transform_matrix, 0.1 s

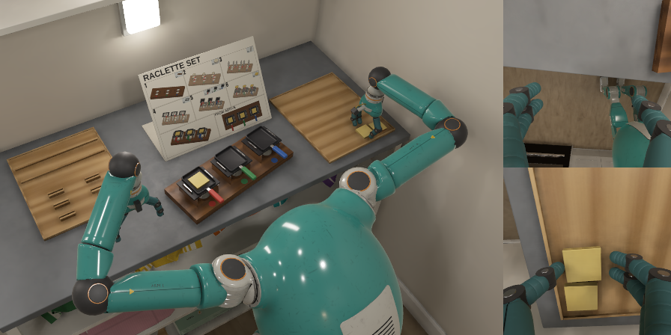R 344 -569 26, 2 0 -100, 99 -11 2, 57, tips 0 -38 145, 12 36 146, -12 36 147. L 391 311 167, -2 -1 -100, -8 -100 1, 115, tips 0 67 145, 12 -66 146, -12 -65 146. Base. Camera -436 662 1431, 48 -43 -76, -63 -77 4
right matrix: 0.108 0.994 0.022 0.344 0.994 -0.108 -0.003 -0.569 -0.001 0.022 -1.000 0.026; gripper: 0.057; thumb: 0.000 -0.038 0.145; index: 0.012 0.036 0.146; middle: -0.012 0.036 0.147
left matrix: 0.996 -0.083 -0.018 0.391 -0.083 -0.996 -0.013 0.311 -0.016 0.014 -1.000 0.167; gripper: 0.115; thumb: 0.000 0.067 0.145; index: 0.012 -0.066 0.146; middle: -0.012 -0.065 0.146
base: 0.000 0.000 0.000

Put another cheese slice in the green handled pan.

right matrix: 0.107 0.994 0.023 0.344 0.994 -0.107 -0.003 -0.568 -0.001 0.023 -1.000 0.023; thumb: 0.000 -0.038 0.146; index: 0.012 0.037 0.146; middle: -0.012 0.037 0.147
left gripper: 0.116
